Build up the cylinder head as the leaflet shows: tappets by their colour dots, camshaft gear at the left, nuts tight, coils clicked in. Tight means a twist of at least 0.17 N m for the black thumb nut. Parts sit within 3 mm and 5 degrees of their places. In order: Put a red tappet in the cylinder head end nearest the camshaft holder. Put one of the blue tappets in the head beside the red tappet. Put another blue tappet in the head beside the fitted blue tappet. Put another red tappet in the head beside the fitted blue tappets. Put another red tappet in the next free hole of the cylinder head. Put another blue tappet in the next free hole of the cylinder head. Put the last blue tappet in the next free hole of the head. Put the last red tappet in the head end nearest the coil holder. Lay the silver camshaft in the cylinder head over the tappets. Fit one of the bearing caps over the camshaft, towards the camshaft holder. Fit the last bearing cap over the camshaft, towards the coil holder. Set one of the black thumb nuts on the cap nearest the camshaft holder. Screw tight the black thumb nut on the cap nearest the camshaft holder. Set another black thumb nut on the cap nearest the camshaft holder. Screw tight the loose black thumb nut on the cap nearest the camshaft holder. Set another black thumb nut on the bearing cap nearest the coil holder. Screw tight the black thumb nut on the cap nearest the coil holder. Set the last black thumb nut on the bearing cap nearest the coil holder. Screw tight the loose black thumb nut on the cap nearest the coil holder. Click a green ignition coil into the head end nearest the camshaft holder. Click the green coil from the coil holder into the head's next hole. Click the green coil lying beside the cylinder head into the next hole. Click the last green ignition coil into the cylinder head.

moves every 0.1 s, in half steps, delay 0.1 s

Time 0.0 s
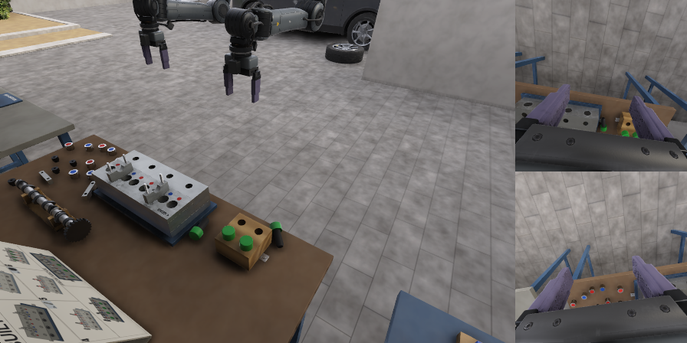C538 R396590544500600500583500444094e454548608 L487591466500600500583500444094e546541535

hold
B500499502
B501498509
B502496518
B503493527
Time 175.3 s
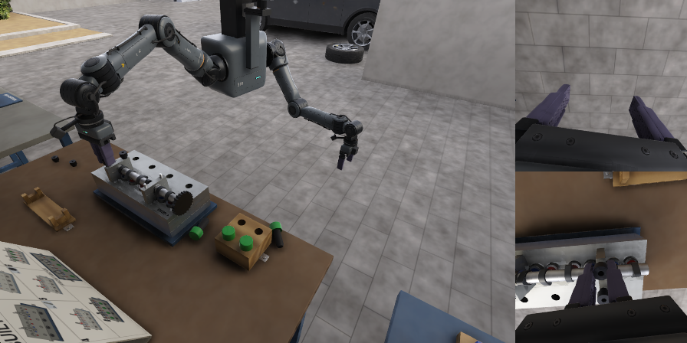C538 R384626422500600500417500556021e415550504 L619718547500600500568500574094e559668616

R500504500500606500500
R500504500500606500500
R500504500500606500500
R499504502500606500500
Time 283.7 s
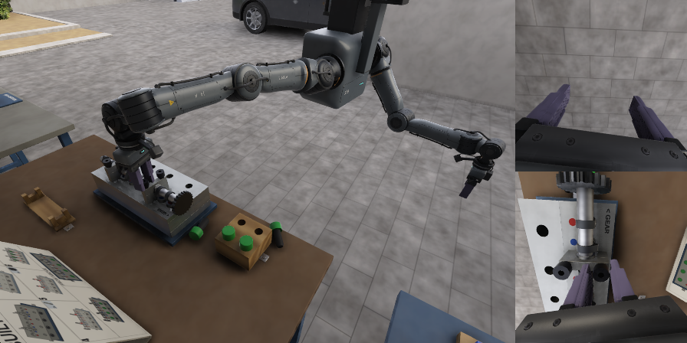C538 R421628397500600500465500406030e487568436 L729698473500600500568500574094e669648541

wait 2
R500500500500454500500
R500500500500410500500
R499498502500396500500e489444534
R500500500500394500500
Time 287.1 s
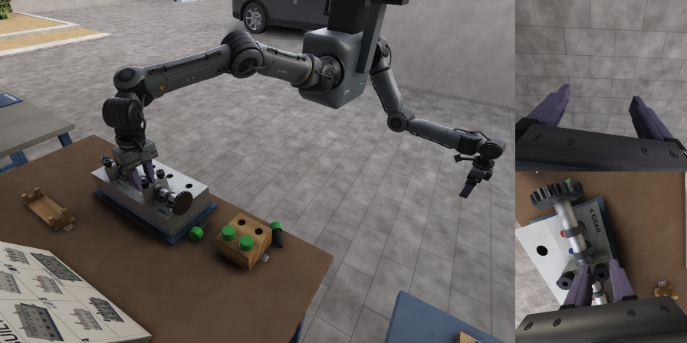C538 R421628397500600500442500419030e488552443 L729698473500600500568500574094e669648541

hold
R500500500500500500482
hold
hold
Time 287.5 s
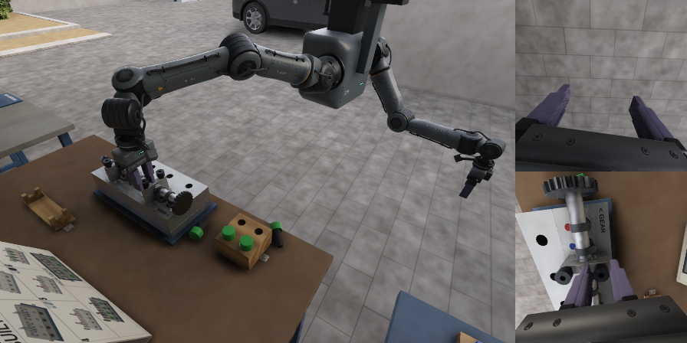C538 R421628397500600501450501413030e487553443 L729698473500600500568500574094e669648541

hold
R500500500500508500500
R500500500499546502500
R500500500499586502500
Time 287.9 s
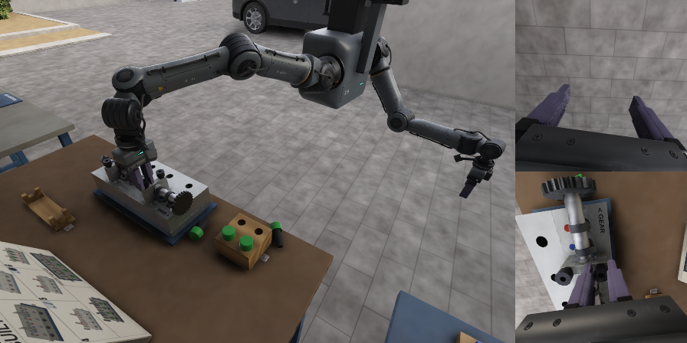C538 R421628397500600501444501417023e487553443 L729698473500600500568500574094e669648541

R500500500500604500500
R500500500500608500500
R500500500500606500500
R500500500499606502500
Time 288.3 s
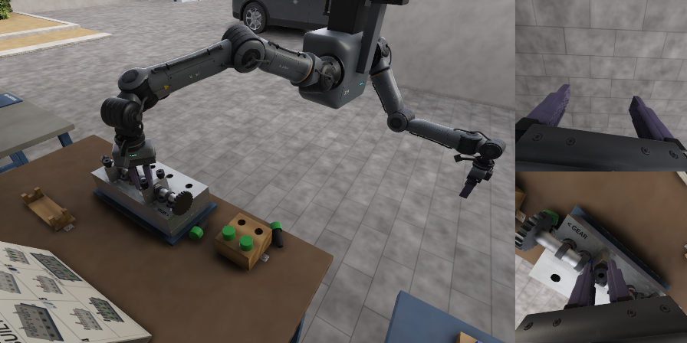C538 R421628397500600501402500481023e489548443 L729698473500600500568500574094e669648541

R500500500499606502500
R502500501500606500500
R502500501500604500500
R502500501500606500500
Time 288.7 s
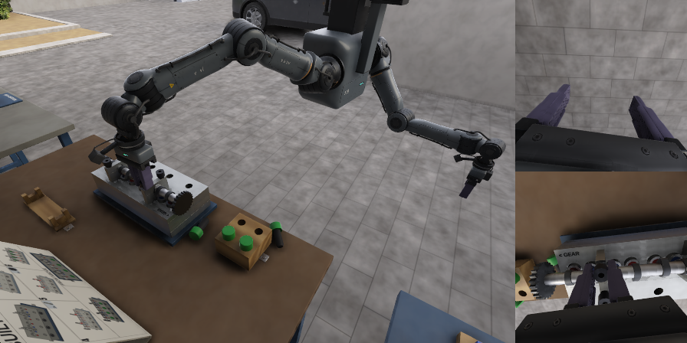C538 R420628397500600500419500559023e490544445 L729698473500600500568500574094e669648541

R502500501500606500500
R503500500500606500500
R503500500500606500500
R503500500500604500500
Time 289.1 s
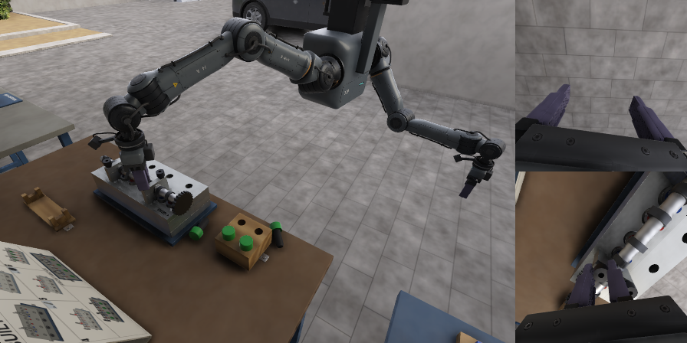C538 R420628397500600500487500599023e489543447 L729698473500600500568500574094e669648541

R501500498500604500500
R501500498500606500500
R501500498500606500500
R501500498500606500500
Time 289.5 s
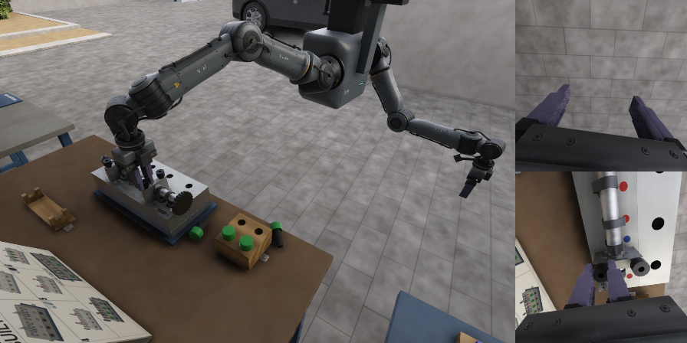C538 R420628397500600500563500578023e488544448 L729698473500600500568500574094e669648541

R501500498500606500500
R501500498500606500500
R501500498500606500500
R500500497500606500500
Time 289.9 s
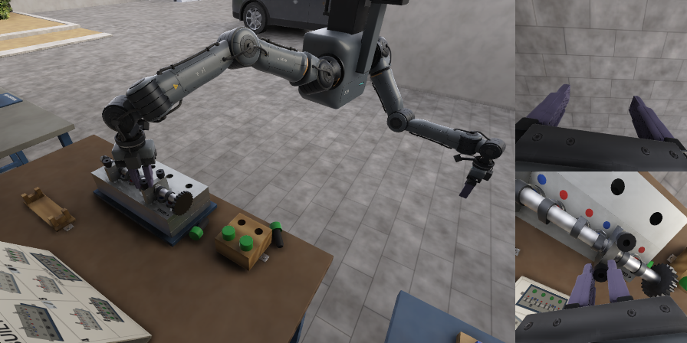C538 R421628397500600500600500507023e486549447 L729698473500600500568500574094e669648541

R500500497500606500500e498528483
R500500497500606500500
R500500497500606500500
R500500497500606500500e503532480
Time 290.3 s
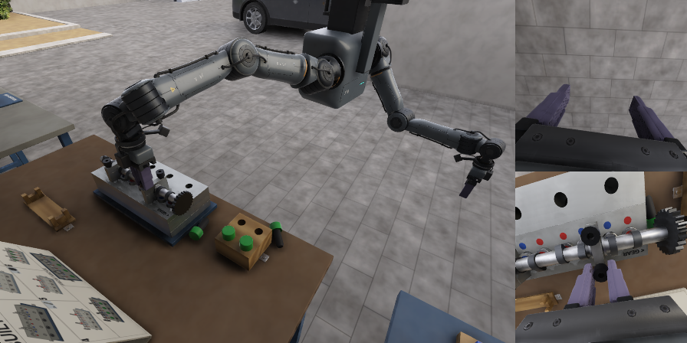C538 R421628397500600500574500432023e485555444 L729698473500600500568500574094e669648541

R498500499500606500500
R498500499500606500510e508534476
R498500499500606500507
R498500499500598500500
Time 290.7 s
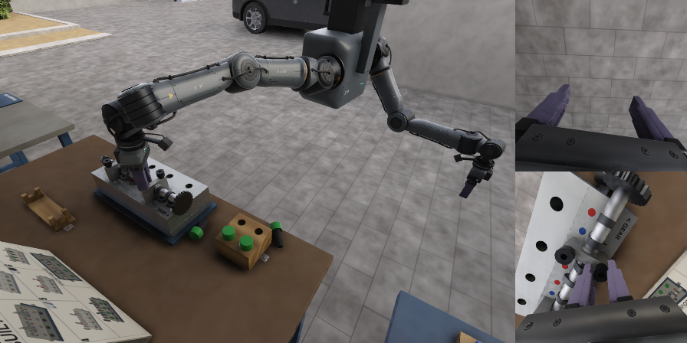C538 R421628397501600500501500400023e486562439 L729698473500600500568500574094e669648541

R498500499502560501500
R500500500502520501500
hold
hold
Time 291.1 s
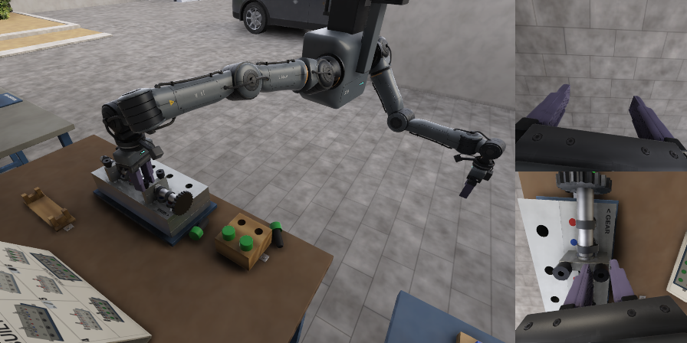C538 R421628397500600501465501406030e487567436 L729698473500600500568500574094e669648541

hold
hold
R498500499500456500500
R498500499500410500500
R500500500498396499500
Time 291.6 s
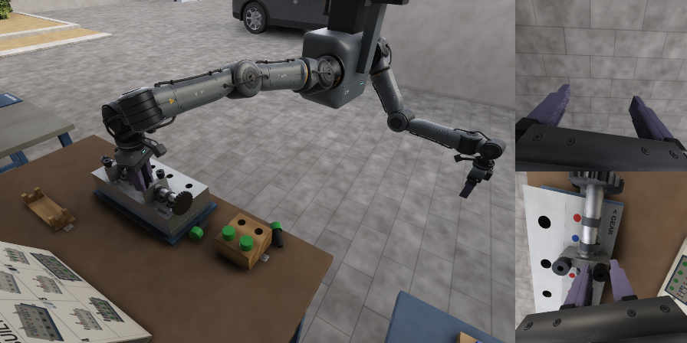C538 R421628397500600501488501401030e487566437 L729698473500600500568500574094e669648541

R500498500498394499500
R500498500500394500500
R500500500500394500500
R500500500500394500500
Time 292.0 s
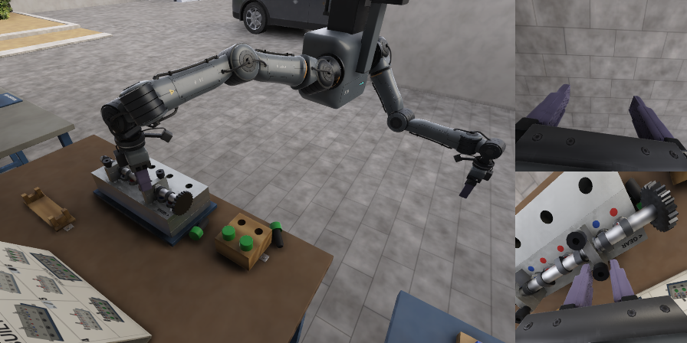C538 R420628397500600500564500423030e485558442 L729698473500600500568500574094e669648541

R500500500500396500500
R500500500500396500500
R500500500500396500500
R500498500500396500500
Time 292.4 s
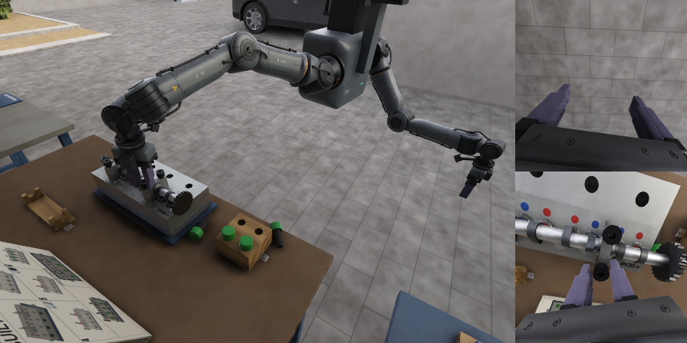C538 R421628397500600501600500493030e486551446 L729698473500600500568500574094e669648541

R500500500500394500500
R500500500500394500500
R502500501500396500500
R500498500498396499500
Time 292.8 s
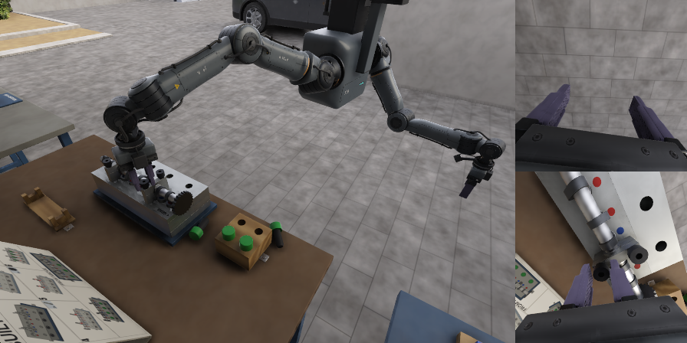C538 R421628397500600501574499568030e487546447 L729698473500600500568500574094e669648541

R500500500498394499500
R500500500500394500500
R500500500500396500500
R500500500500396500500
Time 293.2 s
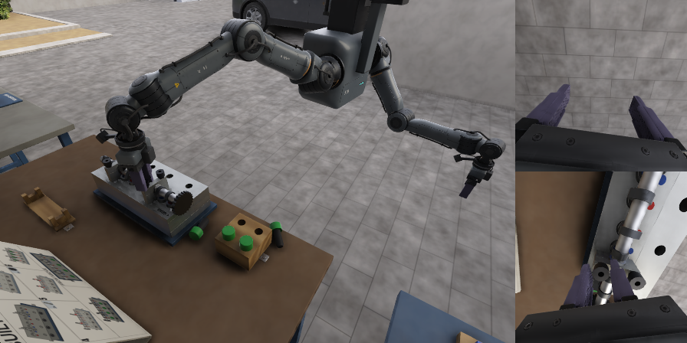C538 R421628397500600501501499600030e489543447 L729698473500600500568500574094e669648541

R500500500500396500500
R498500499500394500500
R498500499498394499500
R501500498498396499500
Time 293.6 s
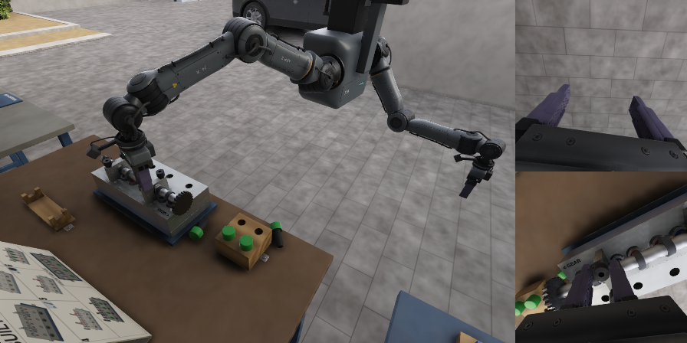C538 R420628397500600501428499570030e490543446 L729698473500600500568500574094e669648541

R500500500500396500500e500516487
R500500500500394500500
R502500501501402498500
R500500500500440500500
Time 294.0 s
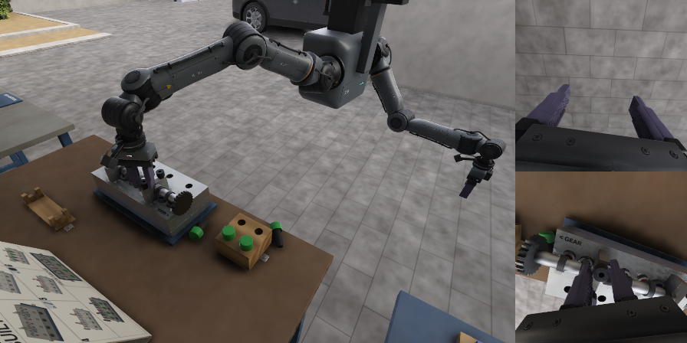C538 R421628397500600501400500497030e490546444 L729698473500600500568500574094e669648541

R501500498498480499500
R501500498
R500500500500502500482
hold
hold
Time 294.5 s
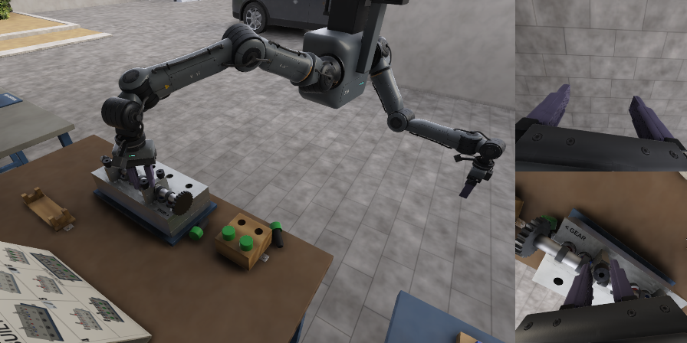C538 R421628397500600500402500480030e490547443 L729698473500600500568500574094e669648541

hold
hold
hold
hold
hold
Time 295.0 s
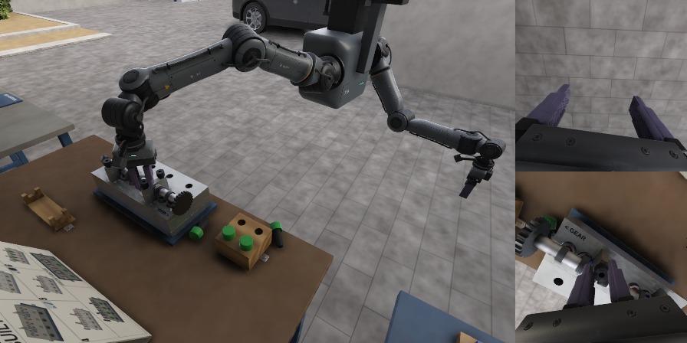C538 R420628397500600500402500480022e490547443 L729698473500600500568500574094e669648541

R500500500500504500500
R500500500500532500500
R500500500500564500500
R500500500500576500500
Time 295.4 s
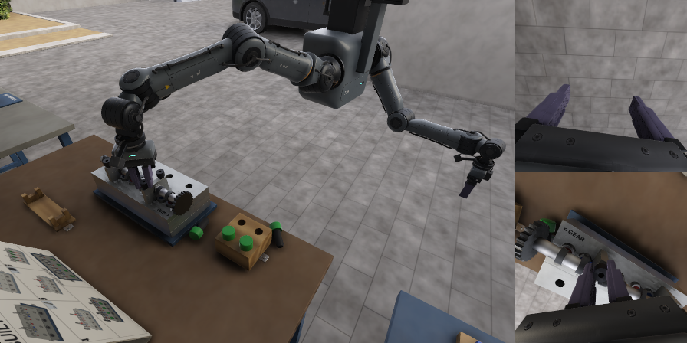C538 R420628397500600500400500490021e490547443 L729698473500600500568500574094e669648541

R502500501500578500500
R502500501500578500500
R502500501500578500500
R502500501500578500500
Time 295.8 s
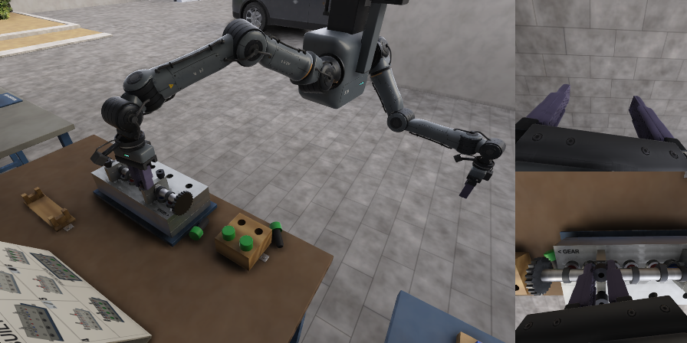C538 R420628397500600501412500548021e490544445 L729698473500600500568500574094e669648541

R503500500500578500500
R501500498500580500500
R501500498500578500500
R501500498500548500500
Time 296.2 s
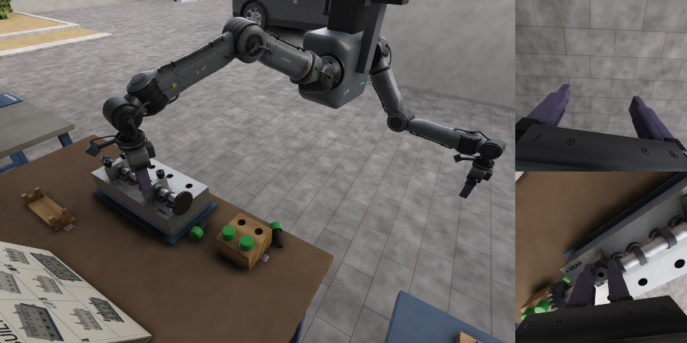C538 R420628397500600501453499588023e490543446 L729698473500600500568500574094e669648541

R501500498500518500500
hold
hold
R501500498500500500510
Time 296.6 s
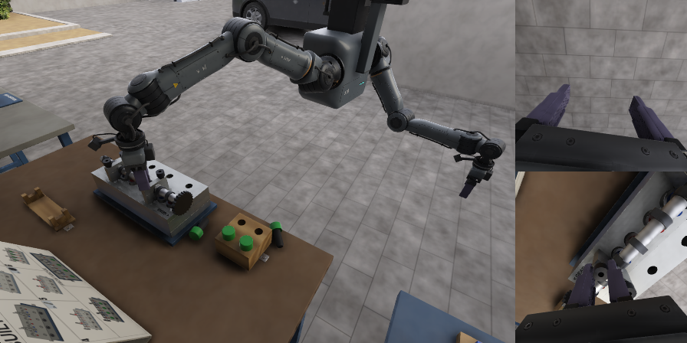C538 R421628397500600501473499596023e490543447 L729698473500600500568500574094e669648541

hold
hold
hold
hold
hold
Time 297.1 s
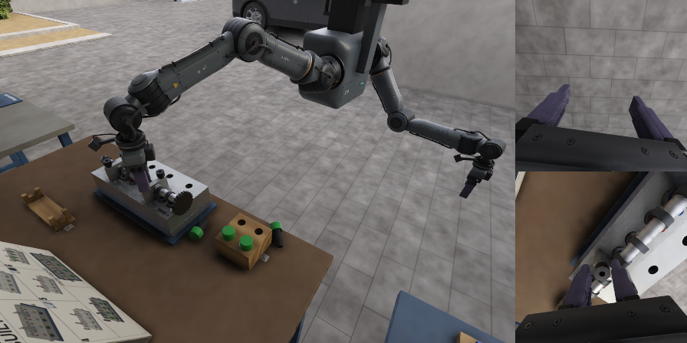C538 R421628396500600501473499596033e490543447 L729698473500600500568500574094e669648541

R500488500500500500519
R503468500500502500500
R519460492500510500500
R547470478500520500500
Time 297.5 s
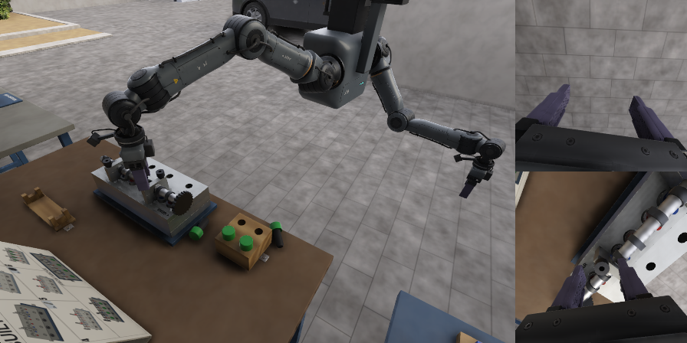C538 R421624396500600501475499597052e490541447 L729698473500600500568500574094e669648541

R570488471500528500500
R580498468500532500500
R580502468500534500500
R578504467500534500500
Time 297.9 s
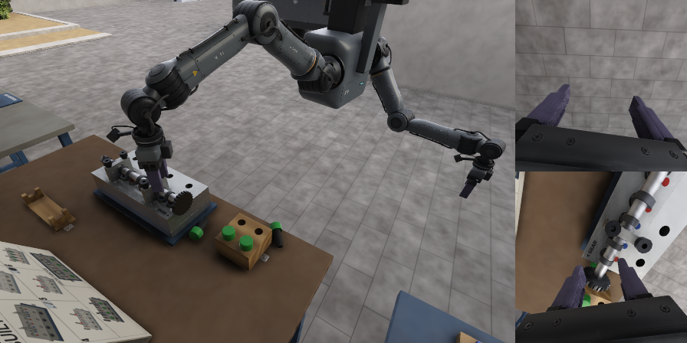C538 R437621390500600500496500600052e498533447 L729698473500600500568500574094e669648541

R580506465500534500500e529478495
R580508465500534500500e528482494
R578520467498532499500e520488493
R577538469498532499500e510500490
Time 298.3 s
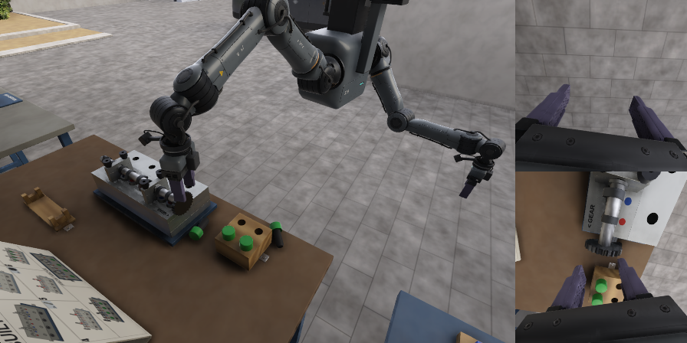C538 R455623382499600500522500597052e504527446 L729698473500600500568500574094e669648541

R576550470500532500500
R574556469500532500500
R569556470501530498500
R561556474501526498500
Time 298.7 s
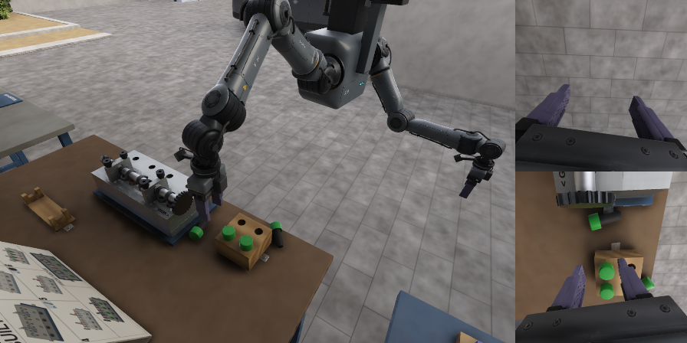C538 R471634376500600500546500589052e506529443 L729698473500600500568500574094e669648541

R546550480498518499500
R526544490497510500500
R511530496500504500500
hold
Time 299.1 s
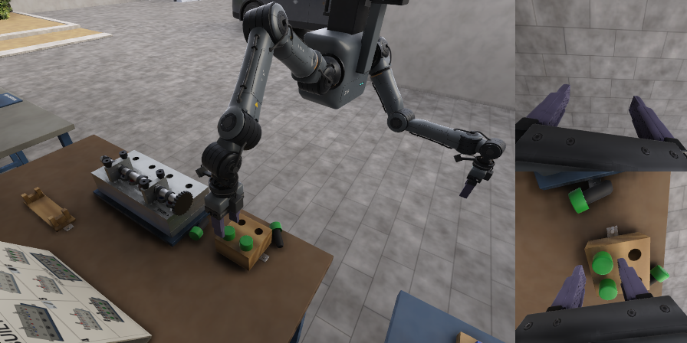C538 R480645372500600500556500583052e504534439 L729698473500600500568500574094e669648541

R500502500500500500500
hold
R500500500
R500506500
R500516500
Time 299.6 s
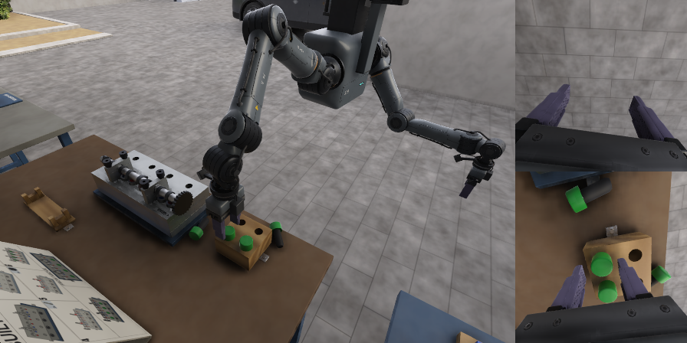C538 R480646372500600500556500583052e504535438 L729698473500600500568500574094e669648541

R500524503
R500524503
R500518500
hold
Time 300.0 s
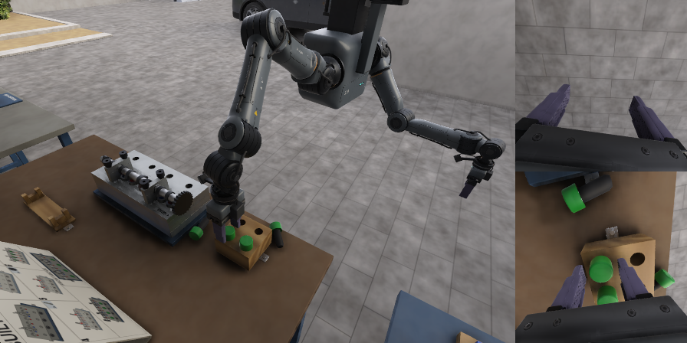C538 R480650373500600500556500583052e503538437 L729698473500600500568500574094e669648541

hold
R500500500500500500460
R500500500500500500460
R500500500500500500460
hold
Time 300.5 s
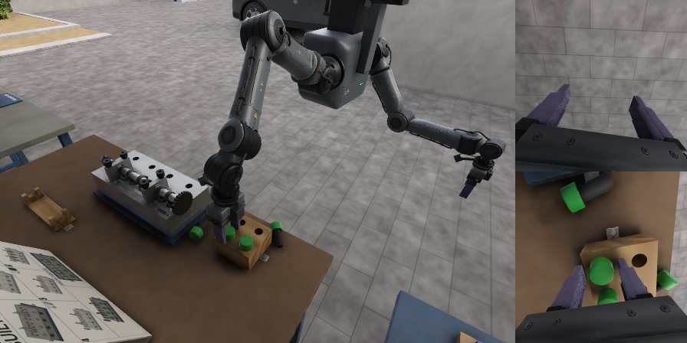C538 R480651372500600500556500583052e503538436 L729698473500600500568500574094e669648541

hold
R500500500500500500462
R500496500
R500476500
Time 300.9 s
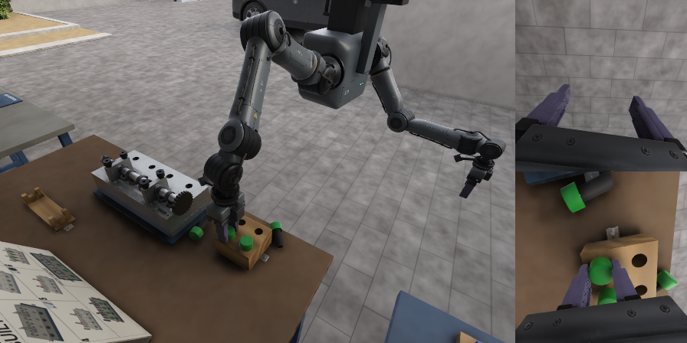C538 R480651372500600500556500583034e503538436 L729698473500600500568500574094e669648541

R500452500
R498428499
R495410504
R482406517500502500500e519448535
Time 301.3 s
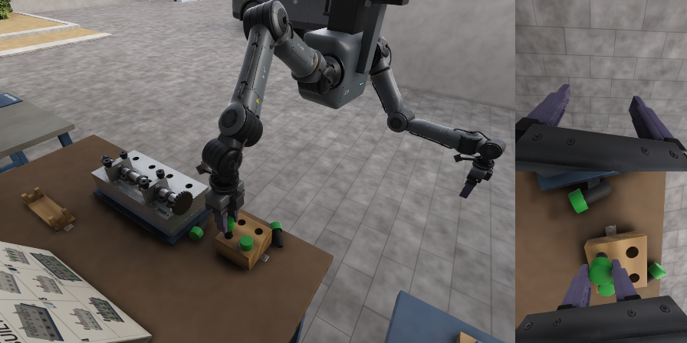C538 R480639373500600500556500583034e504533439 L729698473500600500568500574094e669648541

R467412530500504500500e515452539
R457418540500504500500e510460543
R449424547500504500500e505466542
R444428550500504500500e504470541
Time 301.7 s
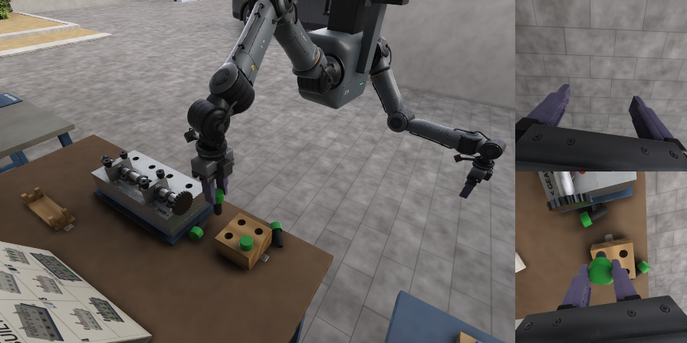C538 R472620380500600500558500581034e507523448 L729698473500600500568500574094e669648541

R443432552500504500500e505474536
R437442555500506500500
R431456560500506500500
R427474565501506498500e480500530
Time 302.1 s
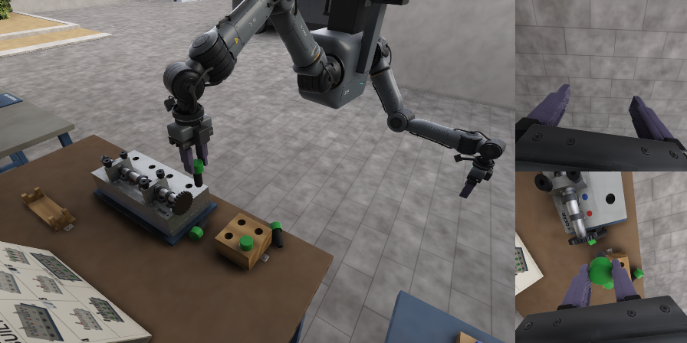C538 R459606392500600499562501579034e508517457 L729698473500600500568500574094e669648541

R426488567502506501500e470508530
R425494568502506501500
R422496569500508500500
R422498569500508500500
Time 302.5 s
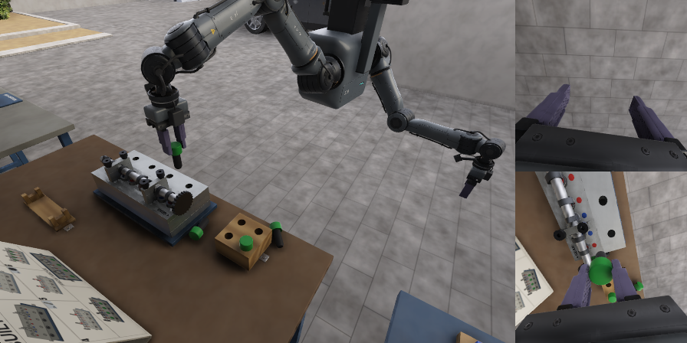C538 R442603407500600500565500576034e502518464 L729698473500600500568500574094e669648541

R425500568502506501500
R425506568502506501500
R425516568500506500500
R426526567500506500500
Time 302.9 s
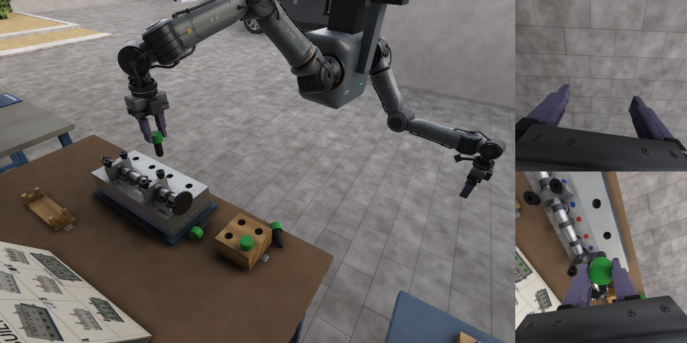C538 R425604422501600500569500572034e496521467 L729698473500600500568500574094e669648541

R427530565500506503500
R427532565500506503500
R427532565500506500500
R428532563500506500500
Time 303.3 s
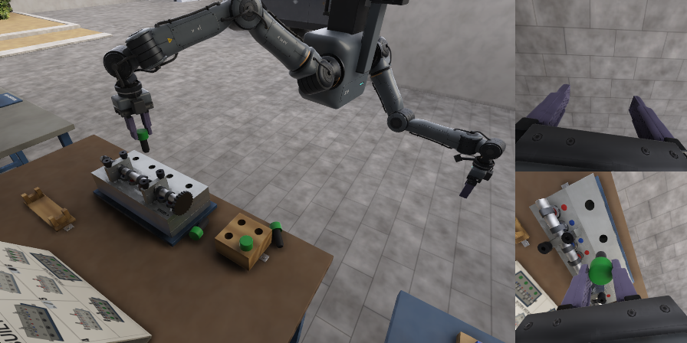C538 R408611436500600500572500569034e488529470 L729698473500600500568500574094e669648541

R428534563500506503500
R436542557502506501500
R450550545500506500500
R470548525
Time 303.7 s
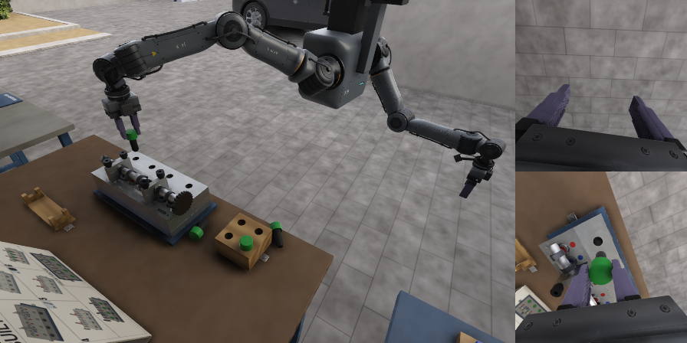C538 R394620449501600500575499566034e478542472 L729698473500600500568500574094e669648541

R487540510
R497524500
hold
hold
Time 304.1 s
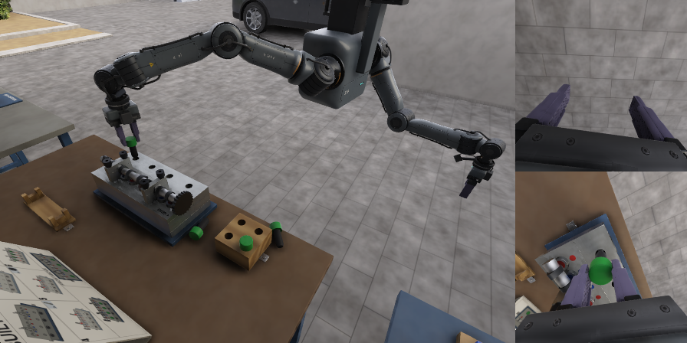C538 R391627452500600500576500565034e474549473 L729698473500600500568500574094e669648541

hold
hold
R501506498
R502514497
R502516497
